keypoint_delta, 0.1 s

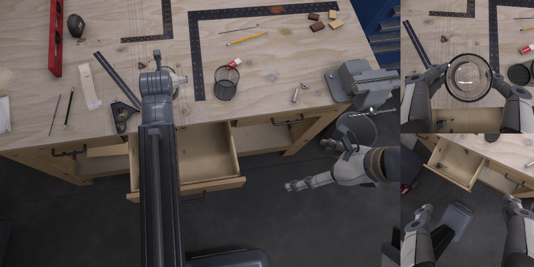R 242 590 142, -39 90 21, 74 17 65, 126, tips 0 -75 146, 12 74 147, -12 74 147. L -112 716 441, -5 82 57, 100 0 9, 64, tips 0 43 146, 12 -37 147, -12 -40 147. Camera 1018, -1 94 35, 100 1 0

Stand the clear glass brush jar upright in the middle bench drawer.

R500500500500500500500500500 L502501491485499499515499502t500473495i500521496m500523496
